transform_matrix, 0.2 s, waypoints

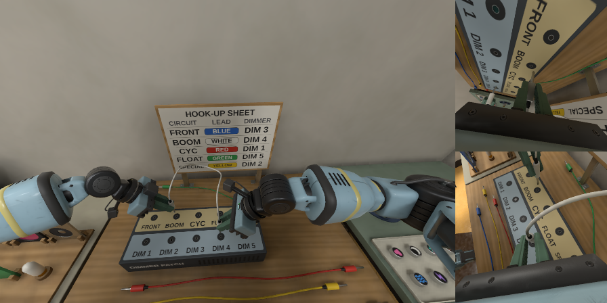R 397 -10 151, 13 60 -79, 98 -21 0, 15. L 482 167 138, 12 -61 -79, 98 19 1, 15. Base. Camera 161 -7 600, 80 -7 -60, -8 -100 0
right matrix: 0.166 0.977 0.132 0.397 0.770 -0.212 0.602 -0.010 0.616 0.001 -0.788 0.151; gripper: 0.015
left matrix: -0.147 0.981 0.125 0.482 0.771 0.193 -0.607 0.167 -0.619 0.007 -0.785 0.138; gripper: 0.015
base: 0.000 0.000 0.000

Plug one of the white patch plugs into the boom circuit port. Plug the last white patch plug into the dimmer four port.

right matrix: 0.166 0.977 0.132 0.397 0.770 -0.212 0.602 -0.010 0.616 0.002 -0.787 0.151; gripper: 0.000
left matrix: -0.146 0.981 0.125 0.482 0.771 0.192 -0.607 0.167 -0.619 0.008 -0.785 0.138; gripper: 0.000
